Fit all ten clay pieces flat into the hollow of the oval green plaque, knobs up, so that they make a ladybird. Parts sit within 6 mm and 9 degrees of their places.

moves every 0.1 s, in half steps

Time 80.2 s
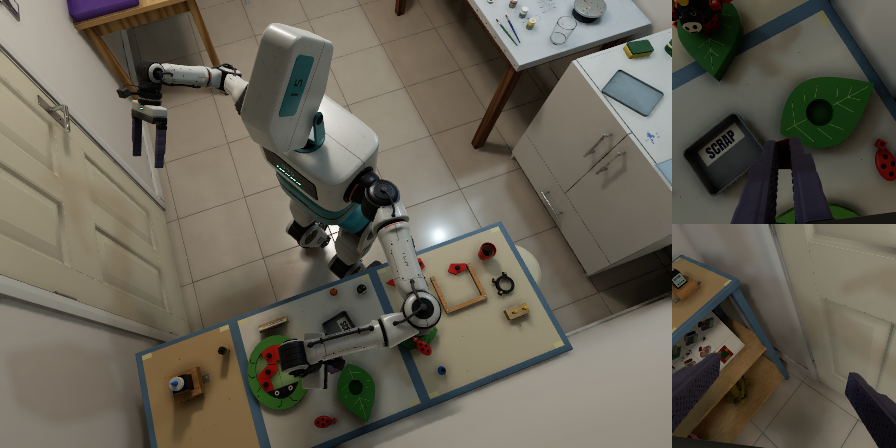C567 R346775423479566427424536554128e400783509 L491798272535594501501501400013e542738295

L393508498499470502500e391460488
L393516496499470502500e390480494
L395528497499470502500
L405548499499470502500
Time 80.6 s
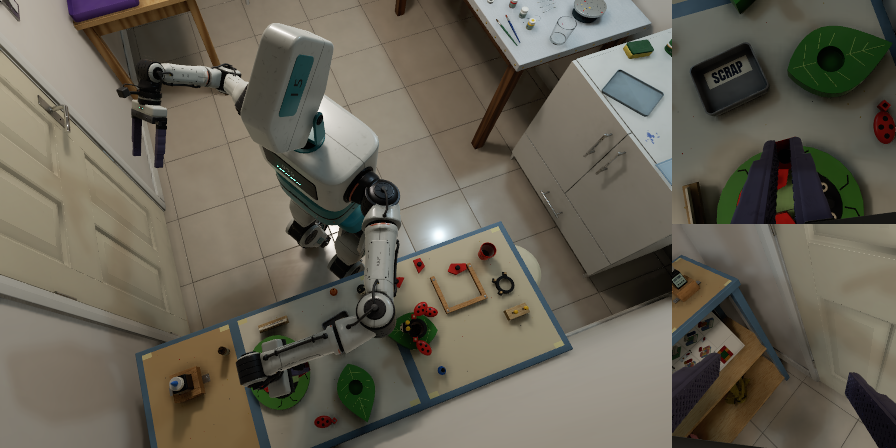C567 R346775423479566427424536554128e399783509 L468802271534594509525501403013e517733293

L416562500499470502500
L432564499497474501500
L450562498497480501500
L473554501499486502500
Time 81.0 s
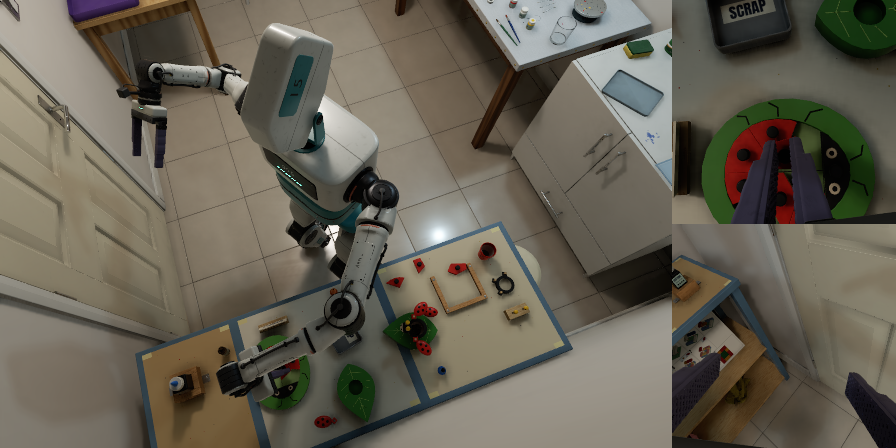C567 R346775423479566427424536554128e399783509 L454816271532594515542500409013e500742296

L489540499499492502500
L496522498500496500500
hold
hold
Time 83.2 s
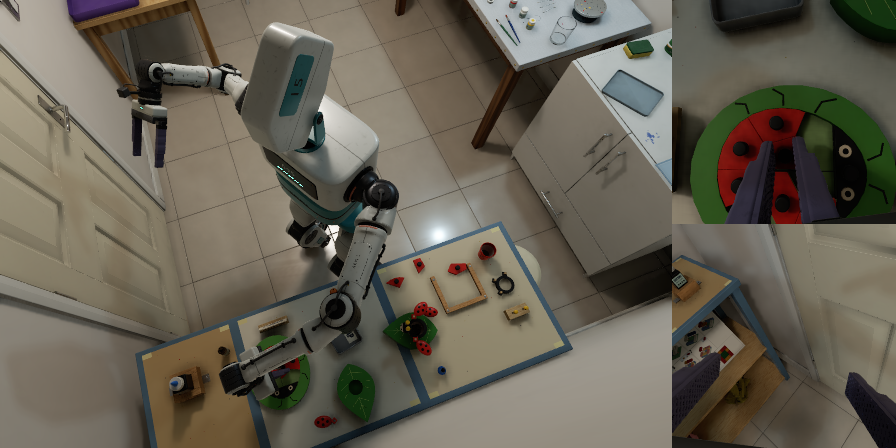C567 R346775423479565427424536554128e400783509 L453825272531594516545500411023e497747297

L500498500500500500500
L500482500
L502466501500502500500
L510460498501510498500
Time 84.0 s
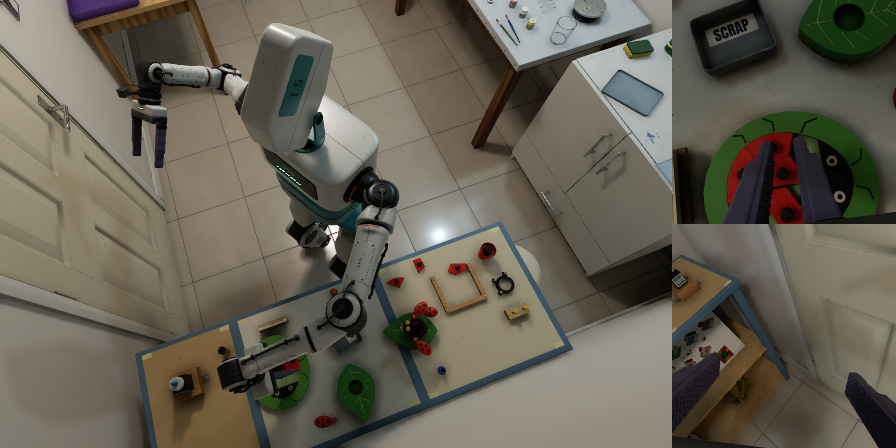C567 R346775423479566427424536554128e399783509 L460813271538592510526500403021e502741296

L551466491502534490500e528470493
L550466493501532489500e529470494
L548468492501532489500e535470497
L549470490501532489500e536466499
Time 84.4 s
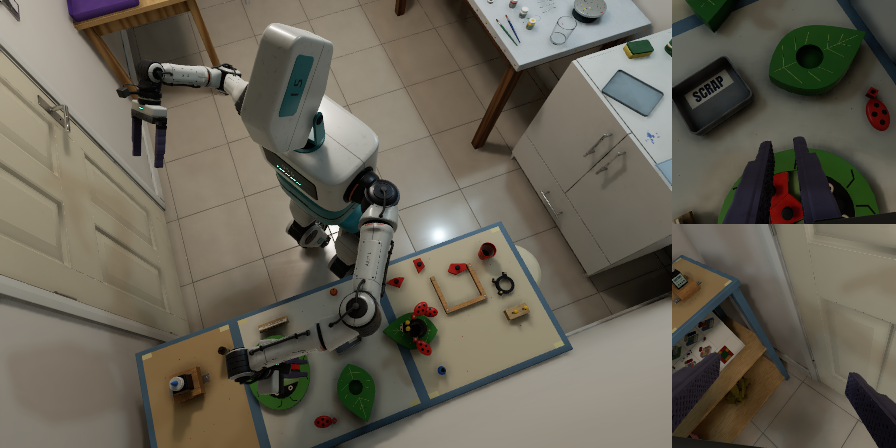C567 R346775423479565427424536554128e399783509 L471805269547588500500500400021e509734294

L551470491501532489500e538468500
L551470491499532488500
L551470491499534488500
L551470491498534490500
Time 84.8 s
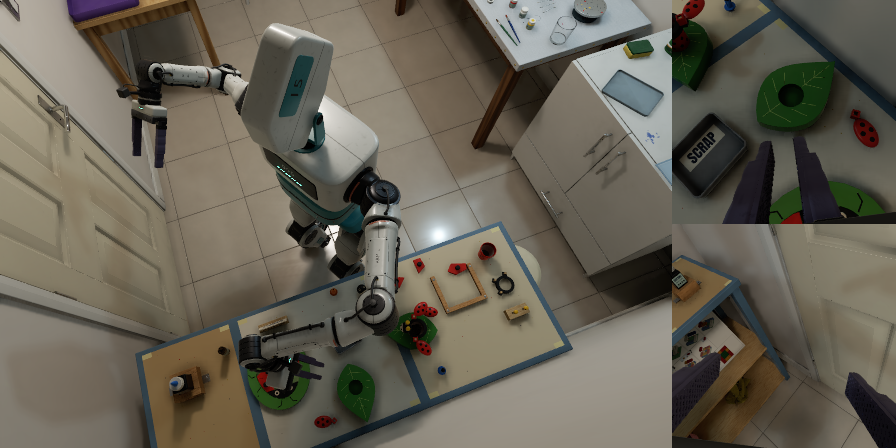C567 R346775423479565427424536554128e399784509 L483799267552584486474500403021e519728294

L551470491496532489500
L551470491496532489500
L549470490496532489500
L549470490495532491500
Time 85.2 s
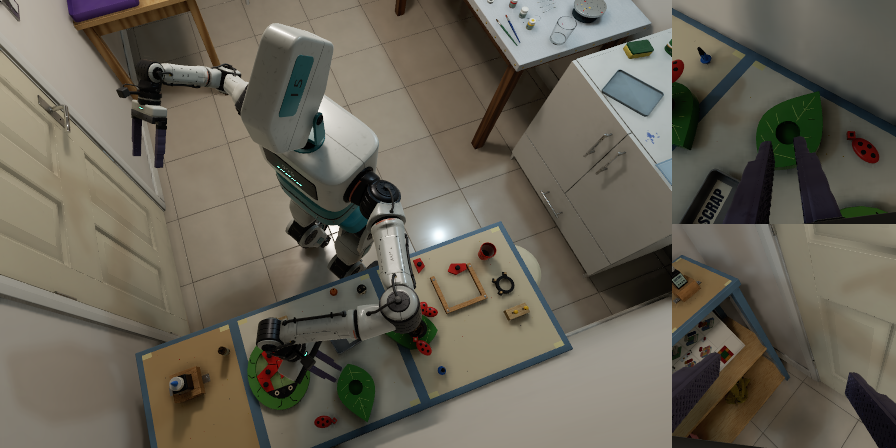C567 R346775423479565427424536554128e399784509 L494792265553579470450500413021e532726295

L548470492495532491500e565488513
L550470493494532490500
L549470490493532492500
L549470490493532492500
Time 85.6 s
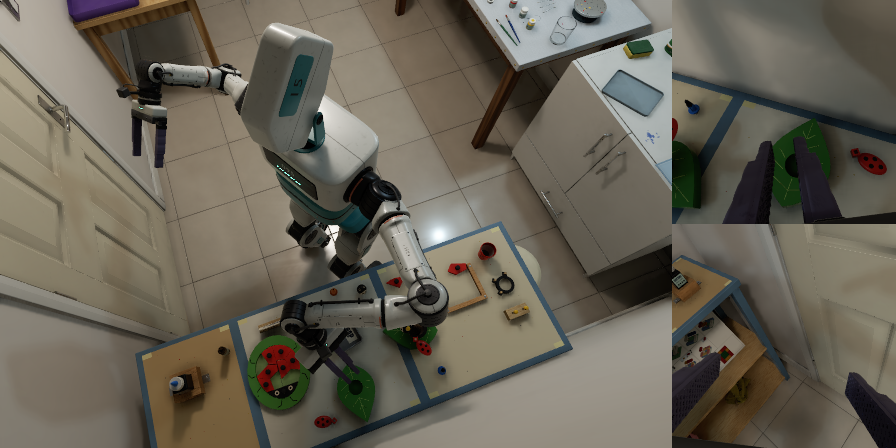C567 R346775423479565427424536554128e399783509 L505785263547575453430500429021e547725299

L549470490493532492500
L548470492492532494500
L547470494492530494500
L540476495494526495500
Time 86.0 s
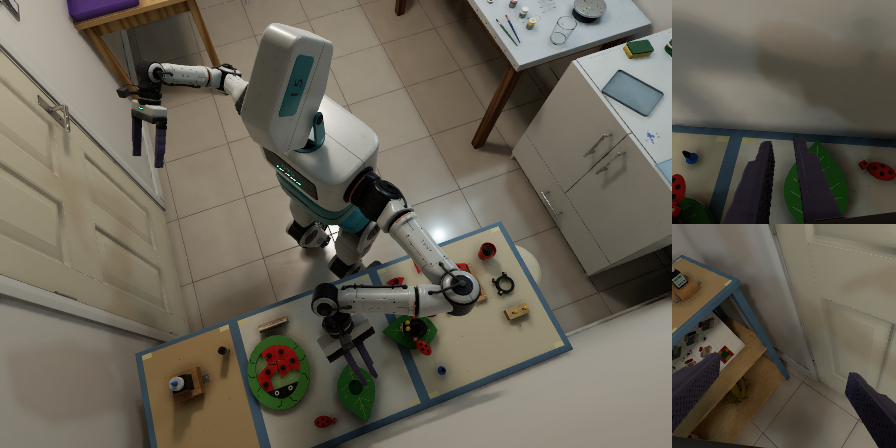C567 R346775423479565427424536554128e399783509 L516778261537569438414500448021e566733306

L529482494495518496500
L515490496496510498500
hold
hold
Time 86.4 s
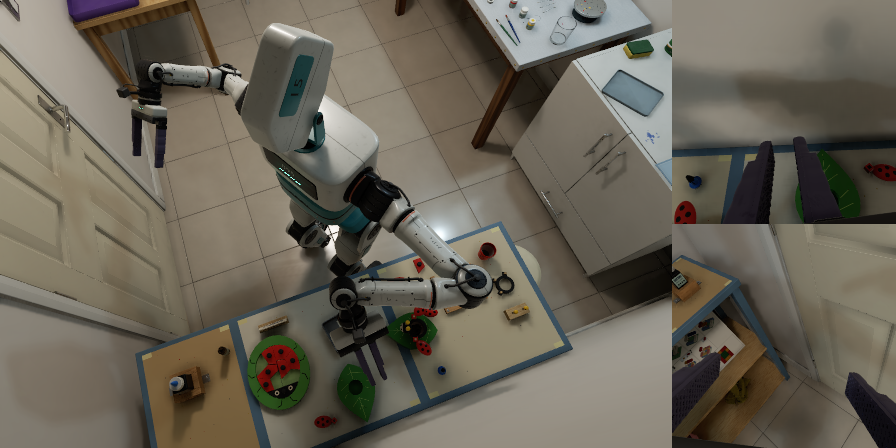C567 R346775423479565427424536554128e399783509 L520776260532567433410500457021e573739310

hold
hold
B500500505
B500500513
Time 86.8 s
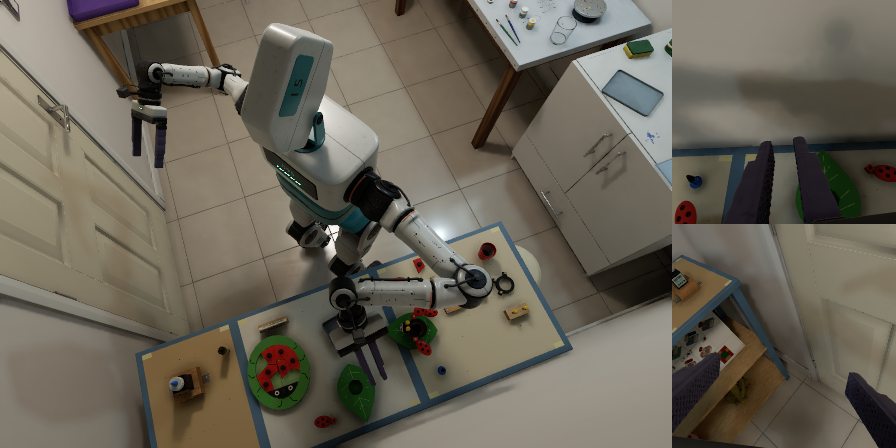C567 R346775422480565427424536554128e399783509 L521776261532567433410500456021e573738311

B500500522
R501500498 B500500530
L502500501 B500500539
B500500546
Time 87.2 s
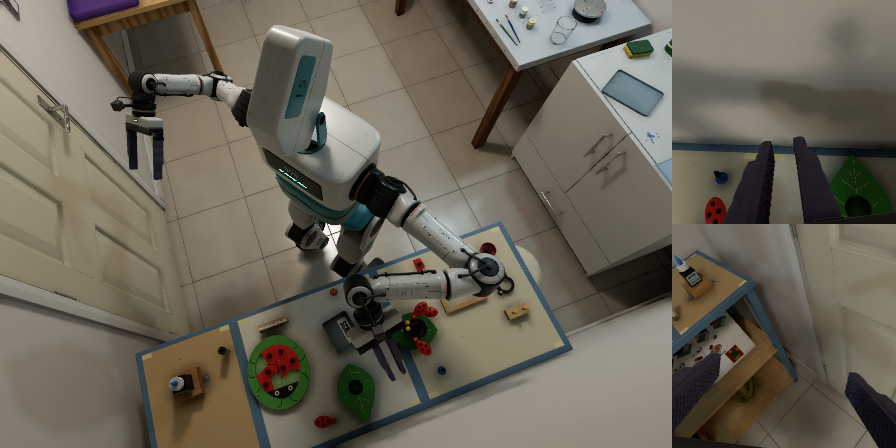C567 R346775409486566426419536547128e391783500 L535776264538567437415500448021e583739319

R501500498 L502500501 B500500553
B500500560
L503500499501498498500 B500500566
B500500570
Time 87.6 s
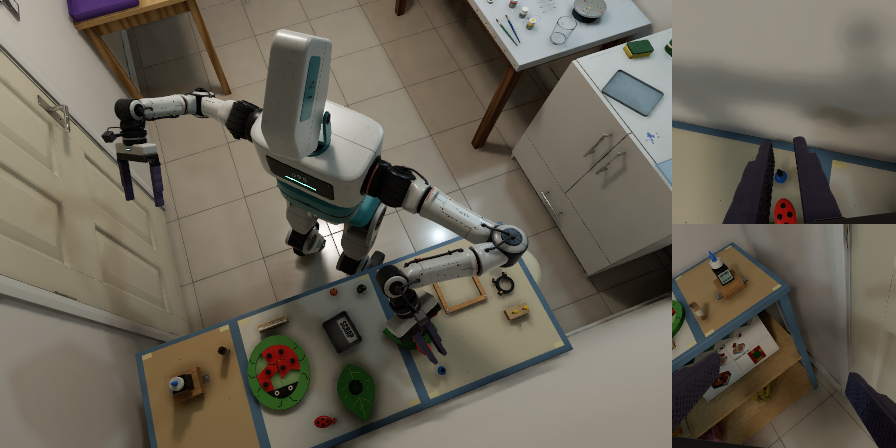C567 R351775383500566424412536531128e378783481 L563776276550567445426500433021e600739338

L500500500500500500500 B500500573
B500500576
R500498500 B500500579
B500500580
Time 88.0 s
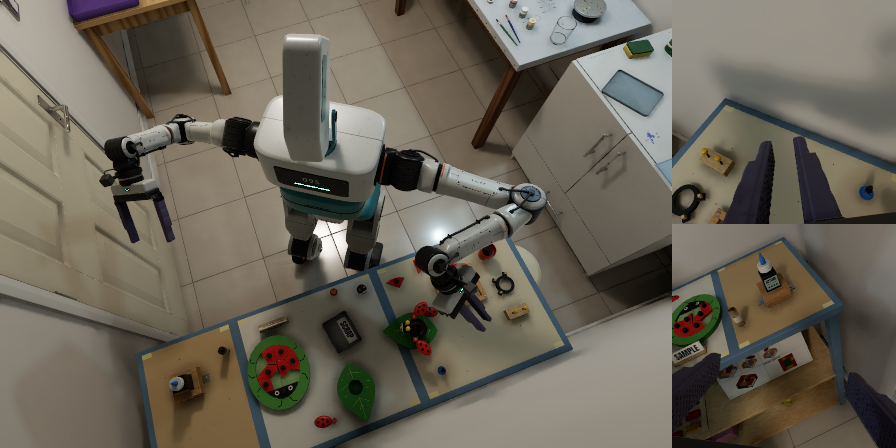C567 R364775352518566427407536510128e367783453 L595776297561567458444500417021e616739367

R501500498 B500500579
B500500578
B500500576
R499500502 B500500572
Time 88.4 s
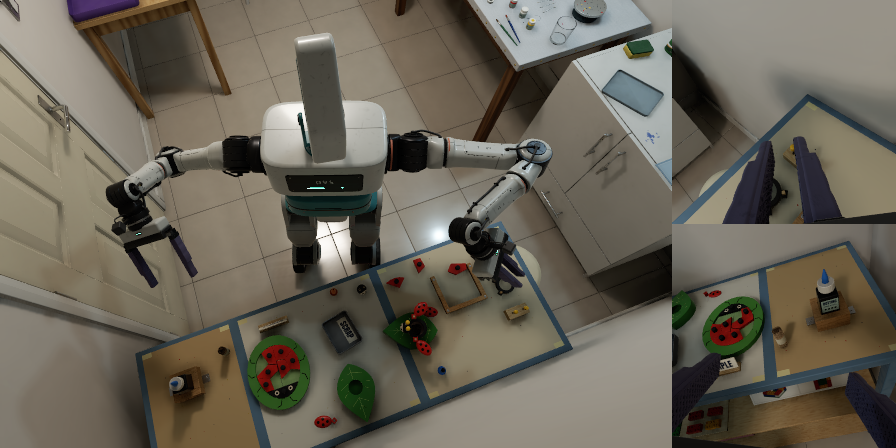C567 R384775324535566433408536487128e362783423 L622776327569567474465500406021e625739400

B500500568
B500500563
B500500557
B500500550
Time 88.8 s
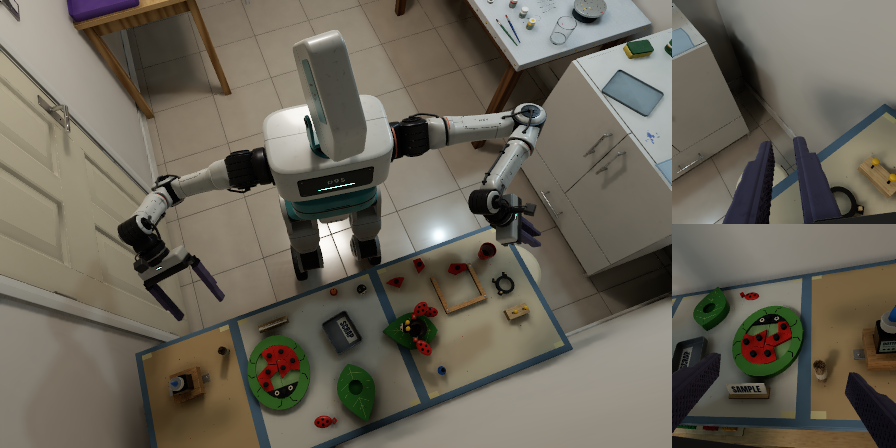C567 R405775305548566442412536469128e364783398 L637776355573567489485500401021e627739427

B500500543
R497500501 L498500499 B500500536
B500500528
B500500518
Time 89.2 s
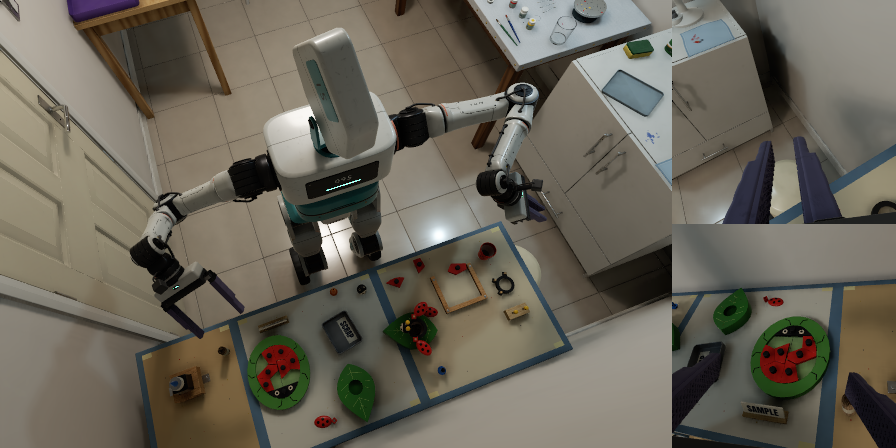C567 R419775296554566447416536459128e368783384 L644776373574567497496500400021e625739443

L501500498 B500500509
R497500501 L499500497
hold
hold
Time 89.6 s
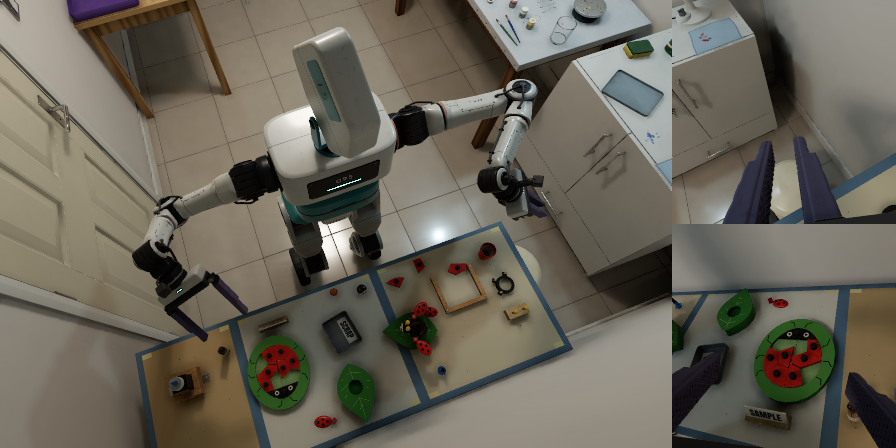C567 R420775295555566448417536457128e368783382 L644776375574567498498500400021e625738445

hold
hold
R503500499
R505500498501500498500
R511500496502502496500e504506491
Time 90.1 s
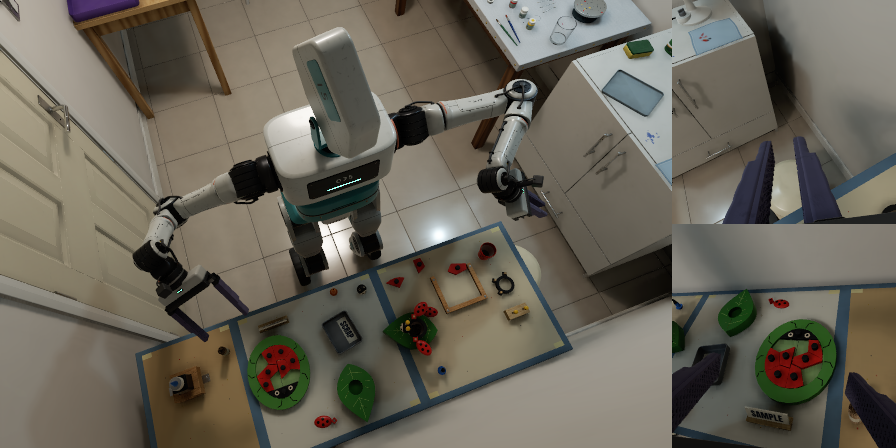C567 R421775295556565448417537458128e368783382 L644776375574567499498500400021e625738445

R519502493503502495500e507510486
R527502490503502493500e508510484
R532500489504502491500e509512480
R539498487503502488500e513516477
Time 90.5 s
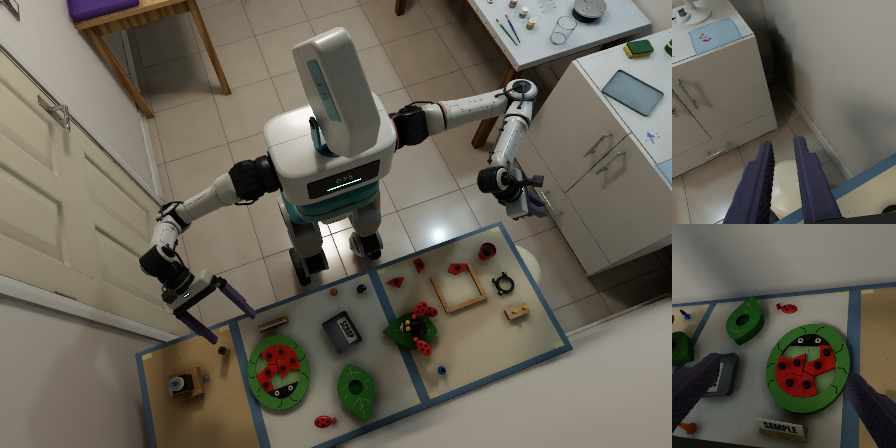C567 R427776293559563449419543460128e370786378 L644776375574567499498500400021e625738445

R546498486503504488500e515516472
R552496487506504487500e515514467
R560492486507502486500e518512462
R566488487507502486500e520512457
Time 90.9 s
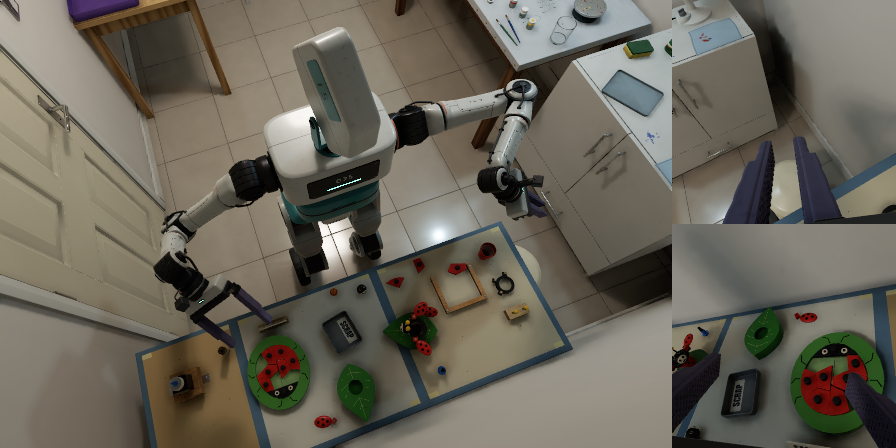C567 R440774290564559451423553465128e373789371 L644776375574567499498500400021e625738445

R571486489505502485500e523510456
R578482490505502485500e525510452
R583476493507500486500e526504446
R585472498507500486500e528500445
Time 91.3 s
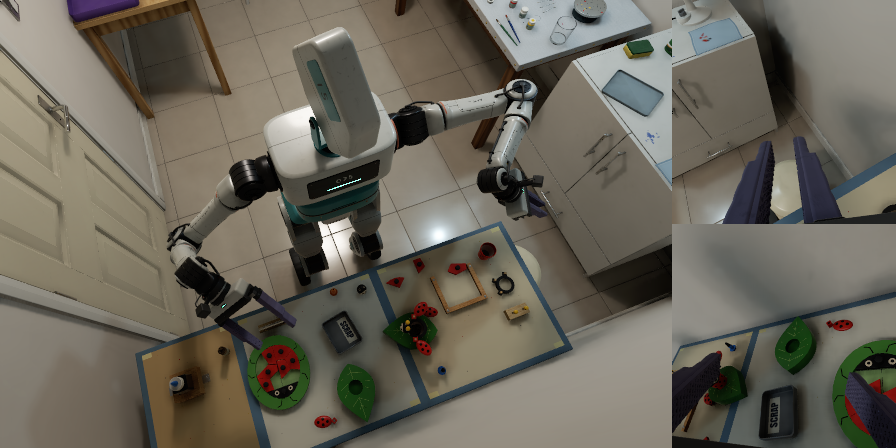C567 R458770288569555453429563468128e379790359 L644776375574567499498500400021e625738445

R587470503505498485500e530498446
R591468508504498486500e531494444
R592466512506498487500e532486442
R591464519504498486500
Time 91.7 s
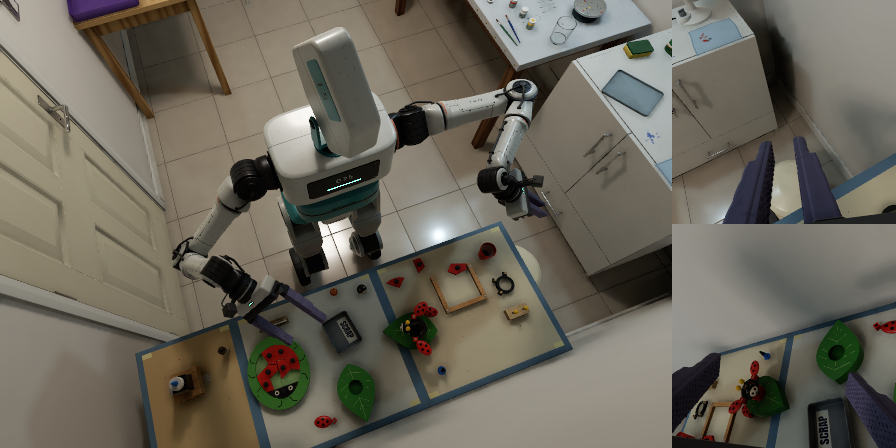C567 R478763290575550456436571471128e385787346 L644776375574567499498500400021e625738445

R588464524503498488500
R585466531503496493500e532470442
R582474537503494495500e529466447
R581486543501492498500e534470452
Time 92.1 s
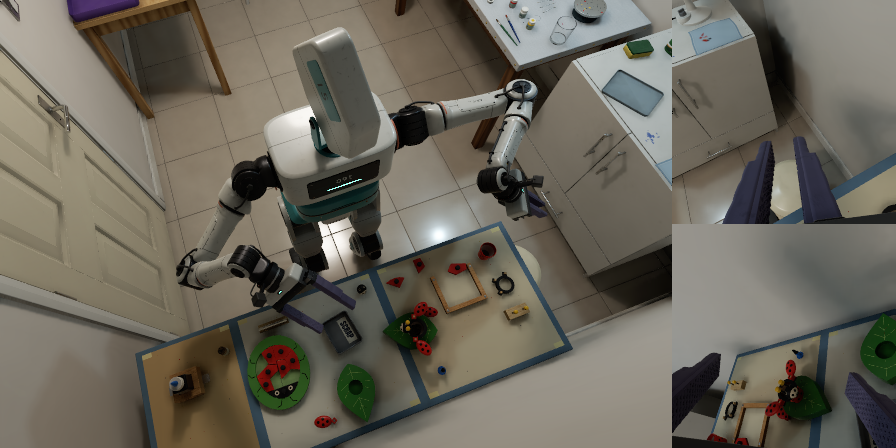C567 R497757297578547459440575471128e393781334 L644776375574567499498500400021e625738445

R581500549501488503500e546474453
R577516556498484510500e552478456
R576530564494480517500e561480456
R570540571490478522500e571482458
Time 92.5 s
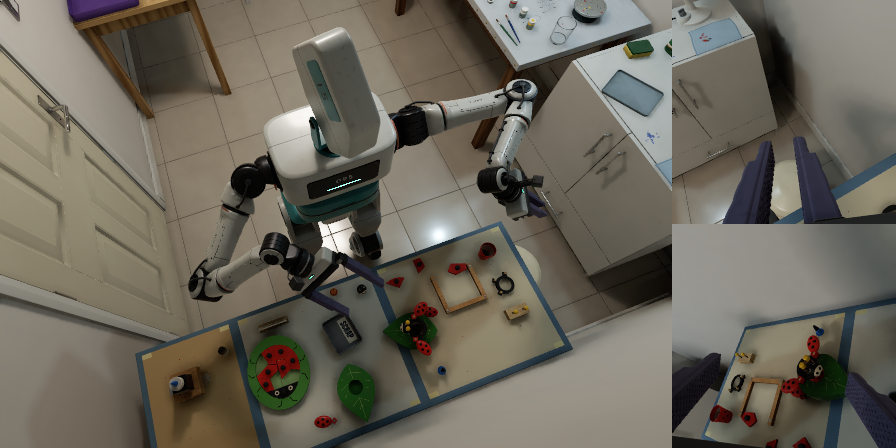C567 R514761311578554468437567461128e405775323 L644776375574567499498500400021e625738445

R564548575487474527500e577484463
R555550577484472530500
R545548574479472530500
R536546570476472528500
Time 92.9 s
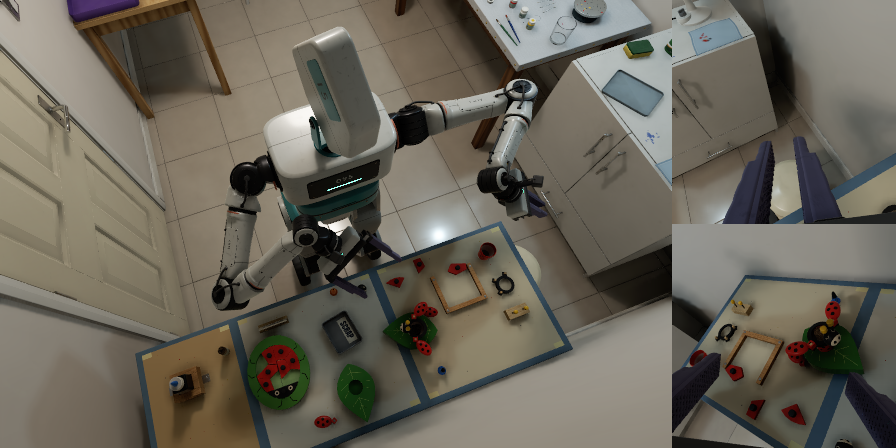C567 R526772327570567474435545439128e423771316 L644776375574567499498500400021e625738445

R528544562476474528500
R521538554476476526500
R514532546476480522500
R508528539477482520500
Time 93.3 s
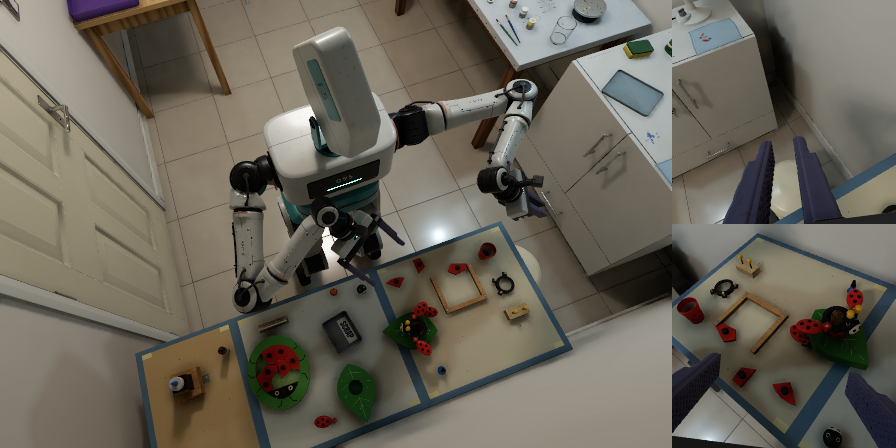C567 R530780338562574472439522424128e438766313 L644776375574567499498500400021e625738445

R503522530481484517500
R503518521484486515500
R501514516486490511500
R500512513489494508500
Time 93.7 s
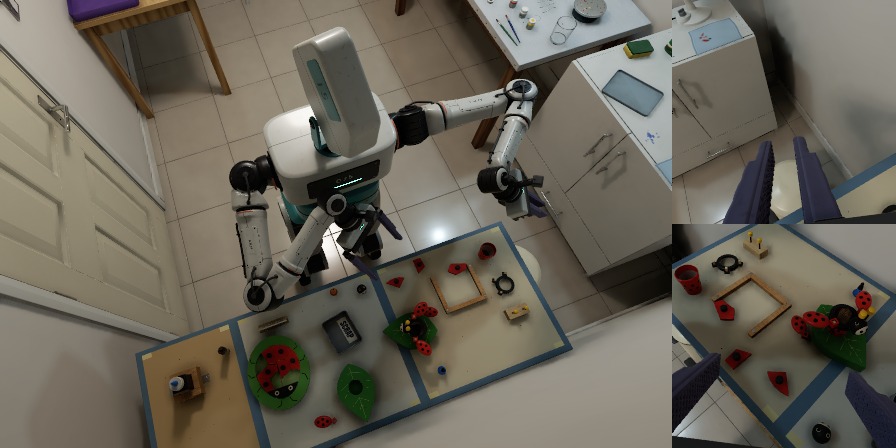C567 R530784343556576467447503415128e447762313 L644776375574567499498500400021e625738445

R500506509493496506500
R499502502
hold
hold
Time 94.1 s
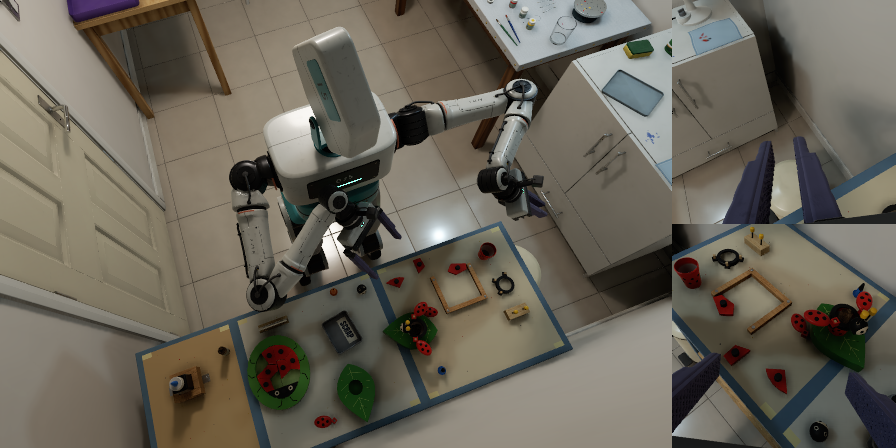C567 R530785344555576466448500415128e449761313 L644776375574567499498500400021e625738445

hold
R512524494500510500460e506484496
R521550488500522500460e521472499
R527566484500528500460e534468503
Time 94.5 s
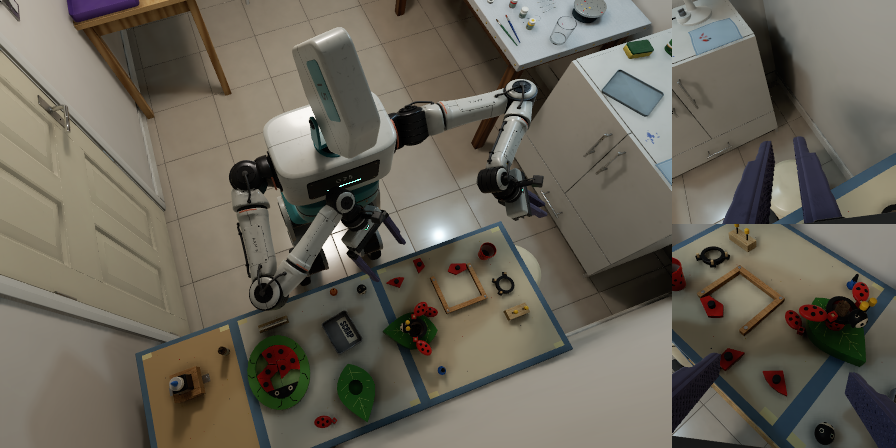C567 R534792342551577460438500421128e451758313 L644776375574567499498500400021e625738445

R529576481500532500500e544462505
R528580478500534500460e552476511
R527580480500536500460e559488517
R523580484501536498472e559496521
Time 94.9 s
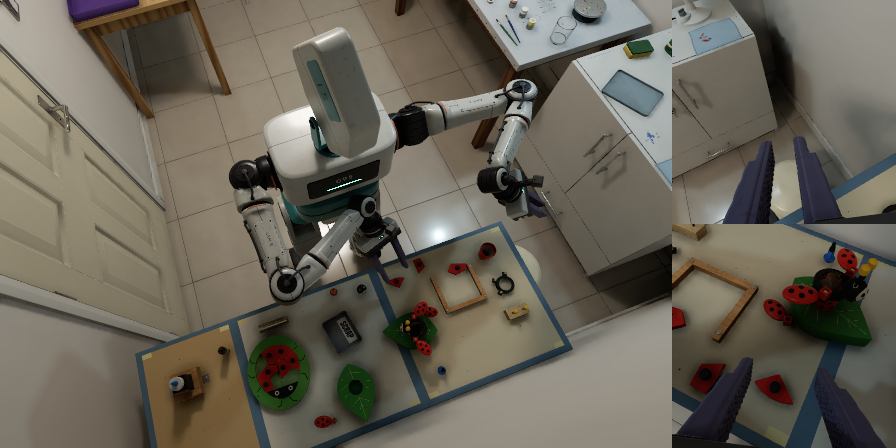C567 R540810337538576448419499441056e463753315 L644776375574567499498500400021e625738445

R519580487501534498500e558510527
R513568491502528501500e544526525
R506552496502520501500e528530520
R501538498
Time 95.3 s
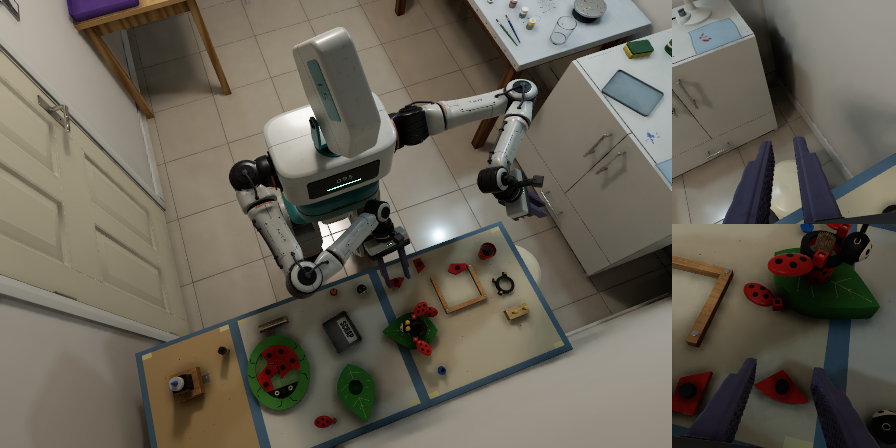C567 R542824336527577442410500457056e473757321 L644776375574567499498500400021e625738445

R500526500500502500500
R500514500
hold
hold
hold
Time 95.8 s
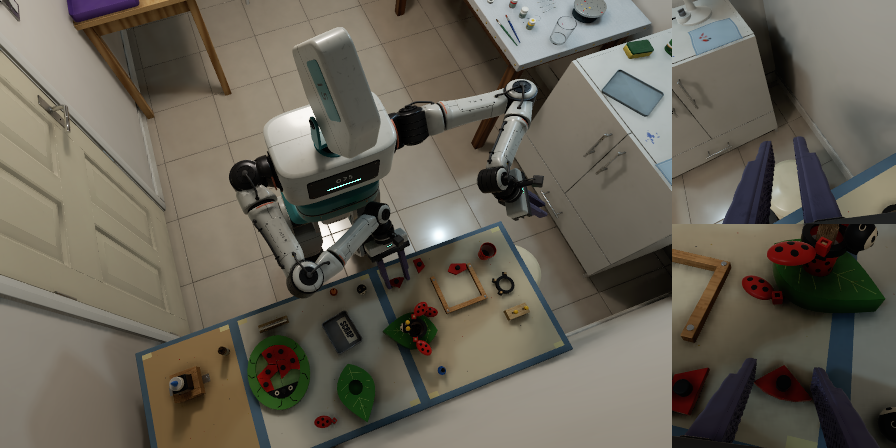C567 R542827336527577442409500458056e474759322 L644776375574567499498500400021e625738445

R500500500500500500460
R500500500500500500460
R500500500500500500460
hold
R500500500500500500460
R500500500500500500471
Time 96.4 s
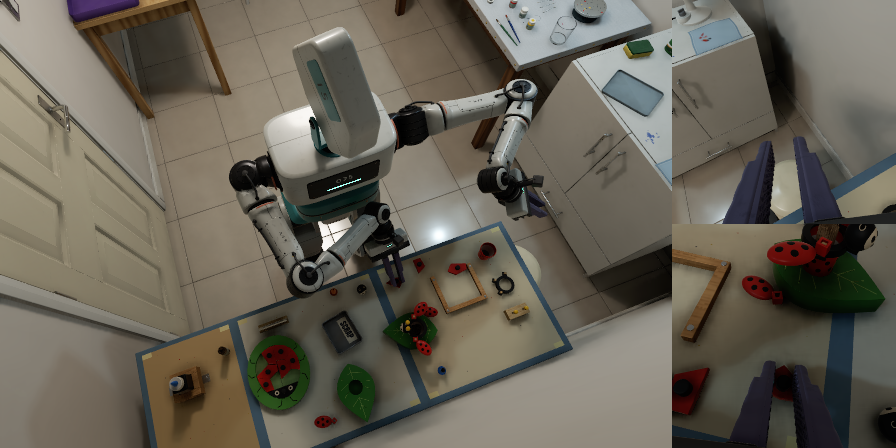C567 R542827336527577442409500458016e474759322 L644776375574567499498500400021e625738445

hold
hold
hold
hold
R500490500500498500500
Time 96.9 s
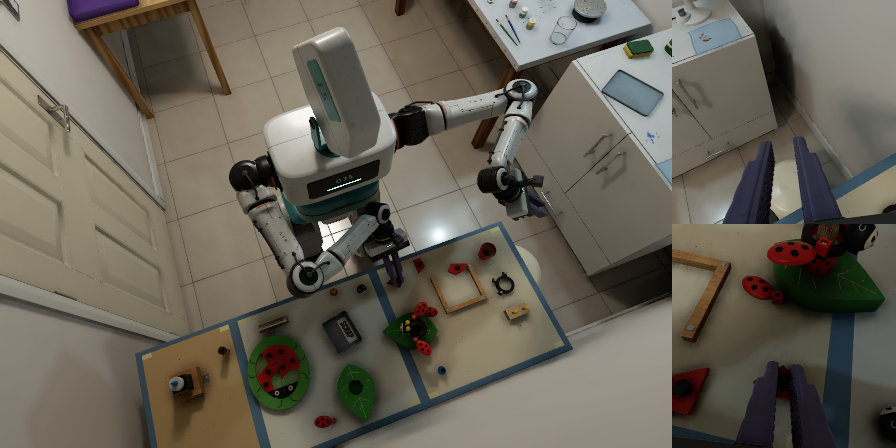C567 R542827336527577442409500458013e474759322 L644776375574567499498500400021e625738445

R498474499500496500500
R493458497500490500500
R485448491500478500500
R469448481500470500500
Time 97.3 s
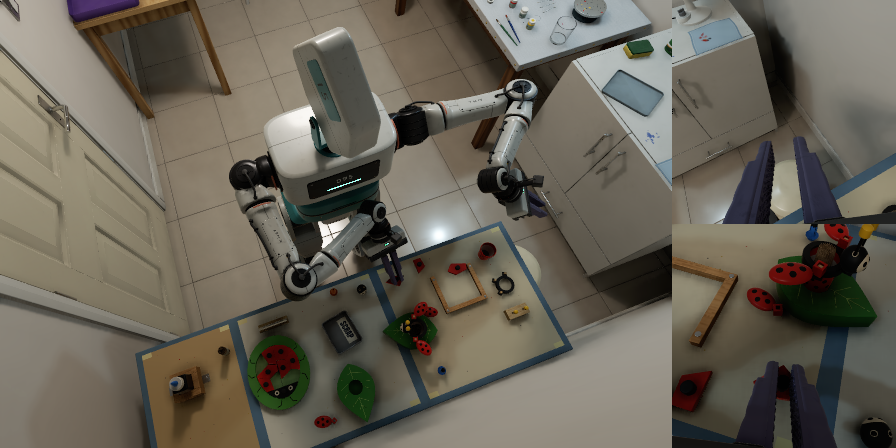C567 R541818335533577444414500449013e468754318 L644776375574567499498500400021e625738445

R452454471500466500500
R440462463500464500500
R435470460500464500500
R432478461502464501500e341462496
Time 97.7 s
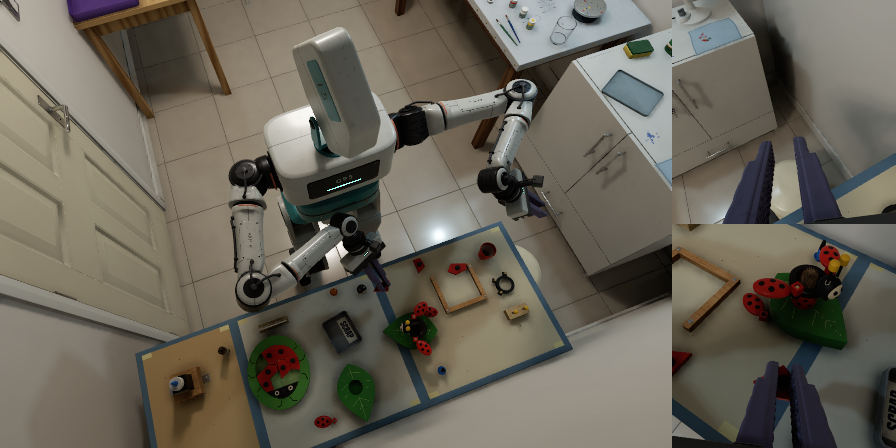C567 R528810327547576455431500428013e440744310 L644776375574567498498500400021e625738445

R432484461501462503500e338464514
R430486460499462502500e340474535
R428490460500464500500e349478553
R428492460502464501500
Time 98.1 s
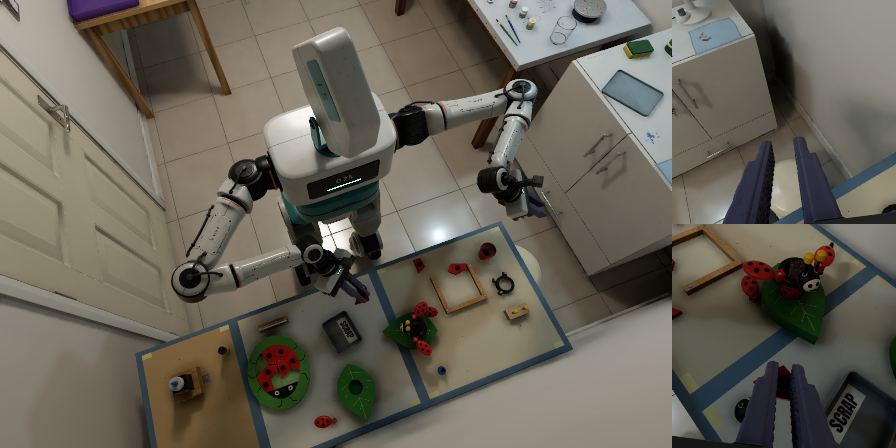C567 R512807318557577471454500411013e404738317 L644776375574567498498500400021e625738445

R430492460500462500500
R433494459500464500500e415484564
R438496462500466500500
R440496463499468502500
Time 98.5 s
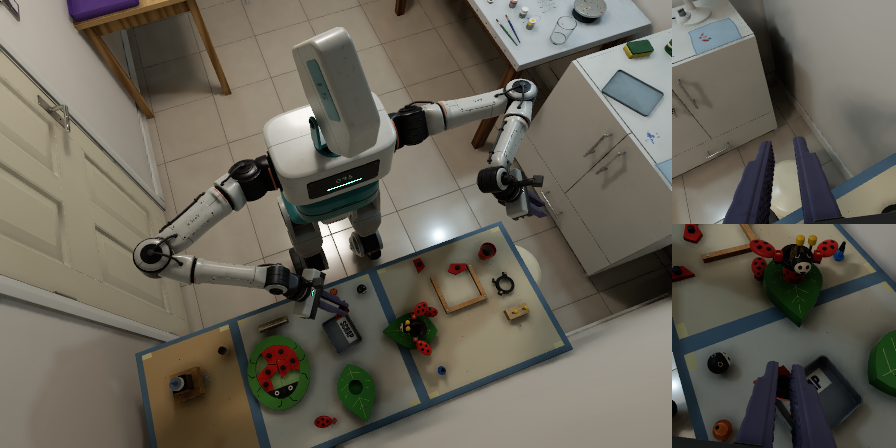C567 R497805310563577487480501402013e383735331 L644776375574567498498500400021e625738445

R434500462499466502500
R428500461500468500500
R419502455500480500500
R411504449
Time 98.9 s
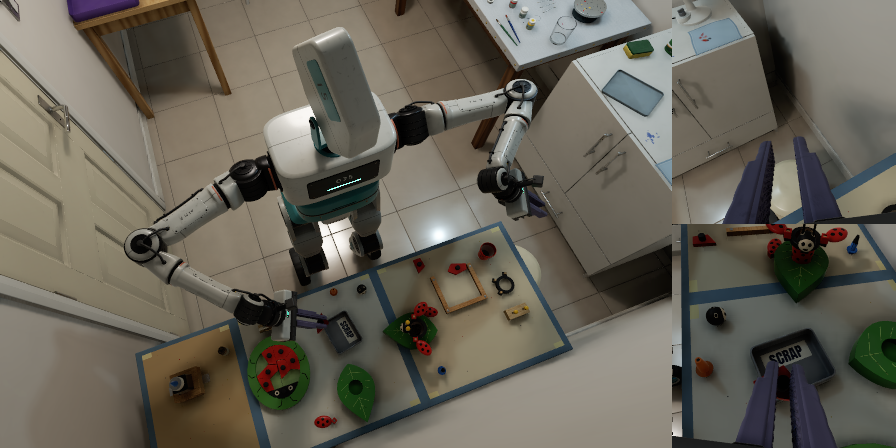C567 R481805300564577500500501400013e375740339 L644776375574567498498500400021e625738445

R408508448
R408512448
R408516446
R411520445
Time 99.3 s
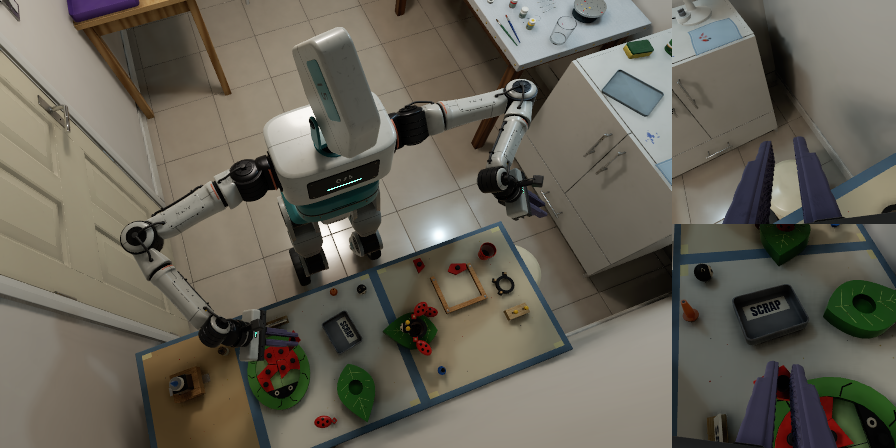C567 R460807288564577501501501400013e371743345 L644776375574567498498500400021e625738445

R410524447
R414528448
R426530456
R442532464
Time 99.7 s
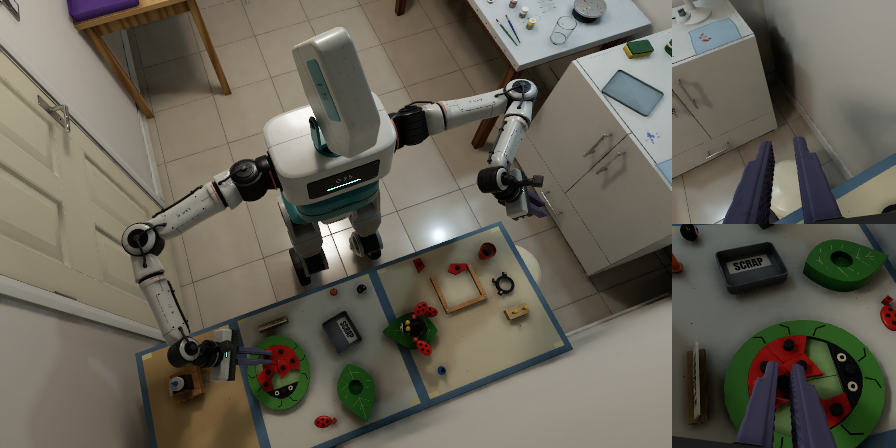C567 R442813277564577501501501400013e371744344 L644776375574567498498500400021e625738445

R465534477
R485532491e508498488 Le500502500
R495518497
R498504499498500499500
